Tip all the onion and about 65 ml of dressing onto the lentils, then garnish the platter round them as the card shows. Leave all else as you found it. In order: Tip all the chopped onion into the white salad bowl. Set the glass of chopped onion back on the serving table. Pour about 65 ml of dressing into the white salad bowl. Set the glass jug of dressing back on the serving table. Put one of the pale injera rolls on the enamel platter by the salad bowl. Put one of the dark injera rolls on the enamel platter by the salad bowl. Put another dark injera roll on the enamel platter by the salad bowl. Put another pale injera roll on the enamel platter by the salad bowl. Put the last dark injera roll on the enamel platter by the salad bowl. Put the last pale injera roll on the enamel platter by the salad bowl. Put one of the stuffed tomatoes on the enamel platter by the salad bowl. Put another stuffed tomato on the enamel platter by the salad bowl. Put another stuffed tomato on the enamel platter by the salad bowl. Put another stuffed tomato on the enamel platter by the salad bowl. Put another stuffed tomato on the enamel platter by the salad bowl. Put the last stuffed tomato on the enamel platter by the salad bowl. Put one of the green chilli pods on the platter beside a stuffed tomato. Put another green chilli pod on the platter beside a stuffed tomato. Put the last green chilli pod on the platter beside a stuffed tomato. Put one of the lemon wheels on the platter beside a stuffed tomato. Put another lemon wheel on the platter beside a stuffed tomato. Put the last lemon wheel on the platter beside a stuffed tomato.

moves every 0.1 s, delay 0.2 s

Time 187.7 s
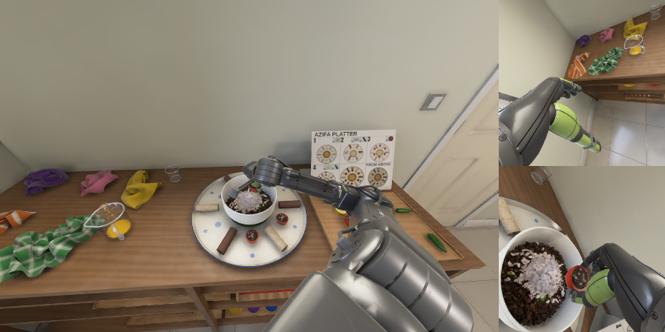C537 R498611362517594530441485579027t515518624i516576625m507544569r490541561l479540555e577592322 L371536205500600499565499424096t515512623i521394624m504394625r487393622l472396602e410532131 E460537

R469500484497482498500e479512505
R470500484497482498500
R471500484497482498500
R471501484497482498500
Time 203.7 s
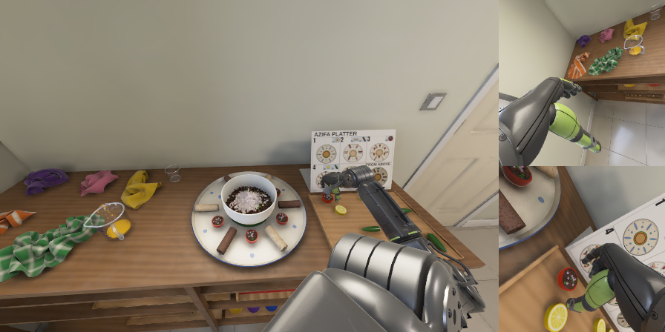C537 R588636377526596509469499595051t514502624i515592626m507544574r490540566l479539560e599603279 L370536205500600499565499424096t515512623i521394624m504394625r487393622l472396602e410532131 E460537

hold
R500507500t501505500i500497500
R500515501
R500519501t500505500i500497500
R500516501t500505500i500497500
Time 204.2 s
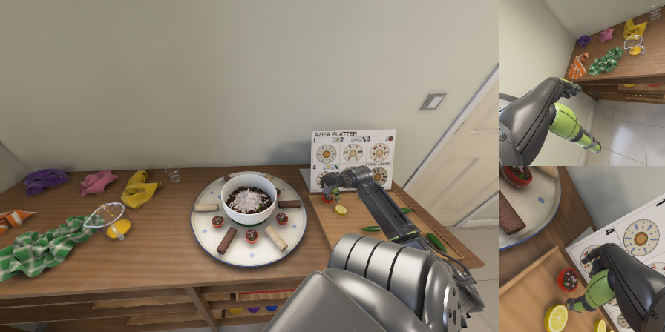C537 R588638377526596509469500595048t515504624i515590626m507544574r490540566l479539560e599604278 L370536205500600499565499424096t515512623i521394624m504394625r487393622l472396602e410532131 E460537

R499510500t500505500i500497500
R499503500t500505500i500496500
Rt500504500i500497500
Rt500504500i500496500
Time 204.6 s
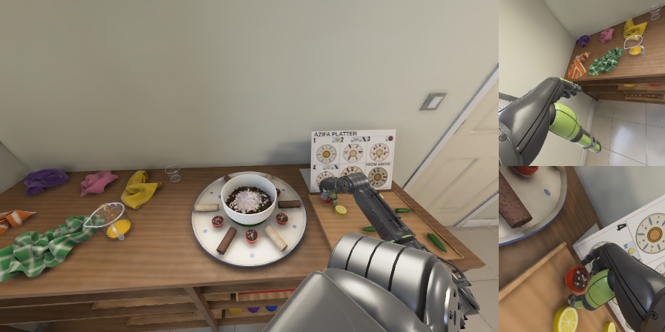C537 R588644378526596509469499595040t515510624i515587626m507544574r490540566l479539560e597605278 L370536205500600499565499424096t515512623i521394624m504394625r487393622l472396602e410532131 E460537

Ri500496500
Rt500503500i500496500
Rt500503500i500496500
Rt500503500i500495500
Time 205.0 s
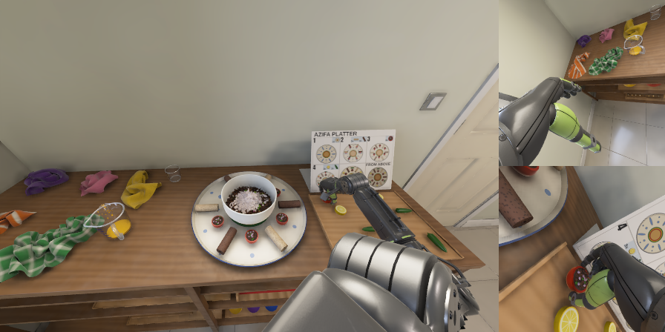C537 R588644378526596509469499595033t515514624i515581626m507544574r490540566l479539560e597605278 L370536205500600499565499424096t515512623i521394624m504394625r487393622l472396602e410532131 E460537

Rt500503500i500495500
R500498500t500504500i500494500
R499489500t500501500i500498500
R497478501t500504499i500496499m500500498r500500498l500500498
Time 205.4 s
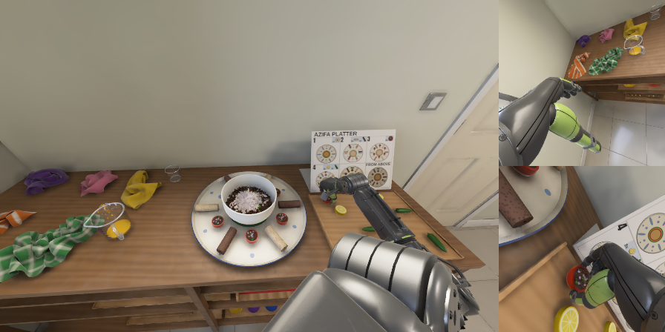C537 R588644378526596509469499595029t515516624i515577626m507544574r490540566l479539560e598605278 L370536205500600499565499424096t515512623i521394624m504394625r487393622l472396602e410532131 E460537

R489466502m500500497r500500497
R479460502t500506499i500495499l500500497
R467461503m500500497r500500497
R458466503r500501498l500501498e501487524
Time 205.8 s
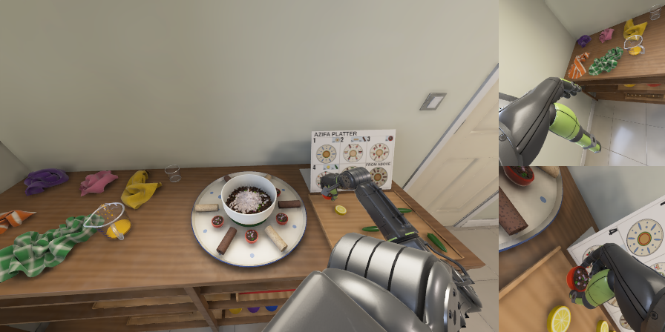C537 R585633378526596509469499595028t515517624i515576625m507544571r490540564l479539558e599602281 L370536205500600499565499424096t515512623i521394624m504394625r487393622l472396602e409532131 E460537

R453470504m500500498r500501498
R451473504
R450477504
R448480504
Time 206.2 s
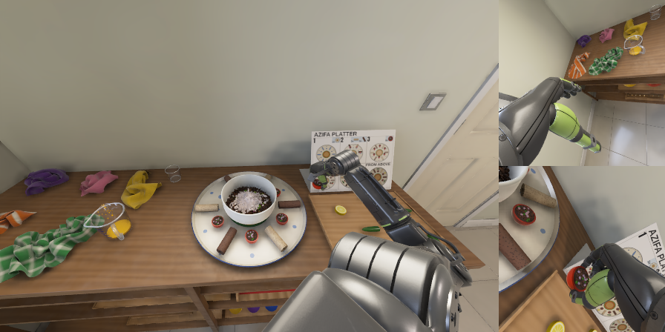C537 R567619379526596509469499595027t515517624i515576625m507544569r490541561l478540556e599597292 L370536205500600499565499424096t515512623i521394624m504394625r487393622l472396602e410532131 E460537

R447484504
R448488503e492467538
R455492503
R463496502
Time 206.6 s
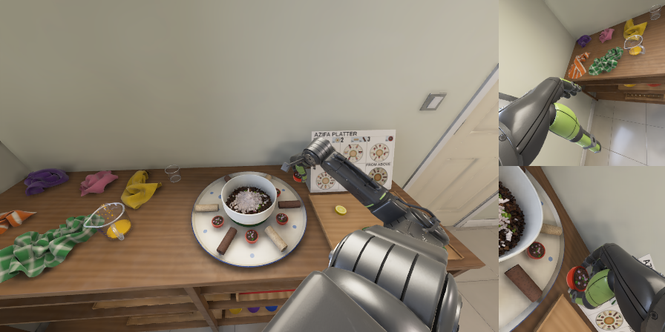C537 R545612380527596509469500595027t515518624i515576625m507544569r490541561l478540556e595586309 L370536205500600499565499424096t515512623i521394624m504394625r487393622l472396602e410532131 E460537

R468497502
R468498502e477507520
R464499503e464531519
R458500503e458530520
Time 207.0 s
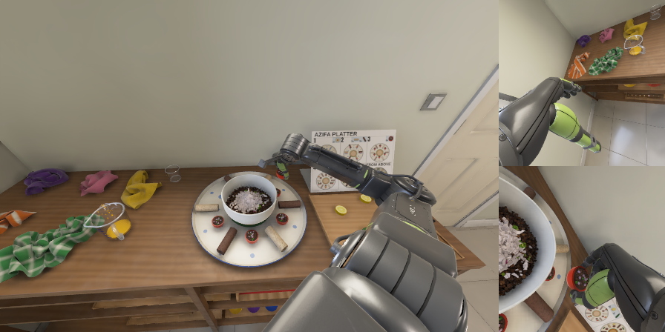C537 R530610381527596509469499595027t515518624i515576625m507544569r490541561l478540555e589579319 L370536205500600499565499424096t515512623i521394624m504394625r487393622l472396602e410532131 E460537

R452499503e454522521
R448499504
R445500503
R445500503
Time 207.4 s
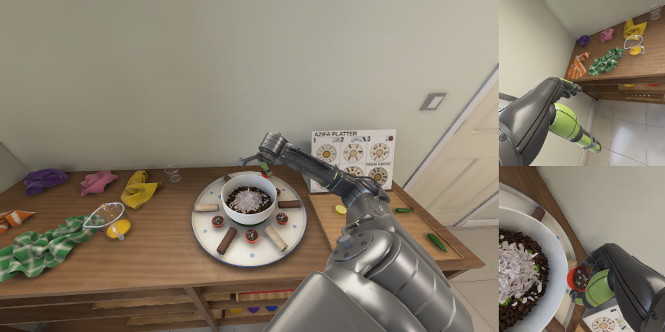C537 R508610383526596509469500595027t515518624i515576625m507544569r490541561l478540555e569590328 L370536205500600499565499424096t515512623i521394624m504394625r487393622l472396602e410532131 E460537

R446500503
R447500503
R447502503
R448505503
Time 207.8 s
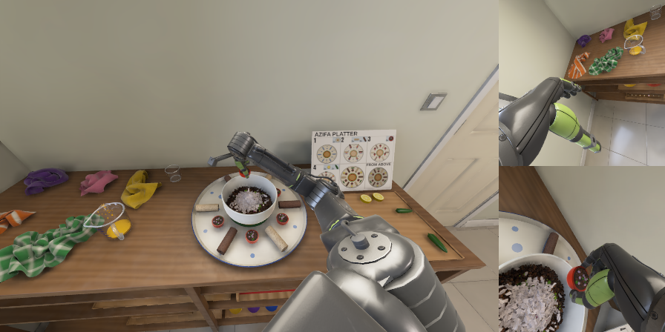C537 R487611384526596509469500595027t515518624i515576625m507544569r490541561l478540555e546594333 L371536205500600499565499424096t515512623i521394624m504394625r487393622l472396602e410532131 E460537

R454517501
R462529500
R480542498
R497549497
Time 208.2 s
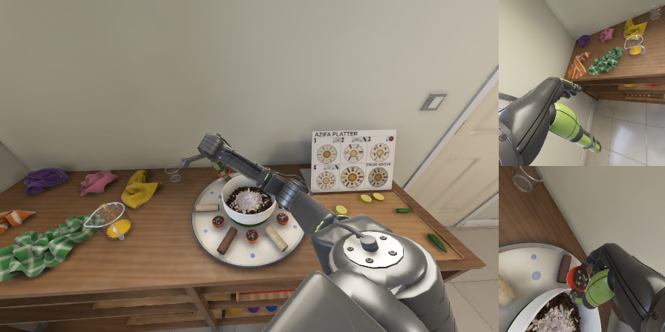C537 R464618385527596509469500595027t515518624i515576625m507544569r490541561l478540555e527595332 L371536205500600499565499424096t515512623i521394624m504394625r487393622l472396602e411532131 E460537

R507548496
R508541497
R506531498
R503522499
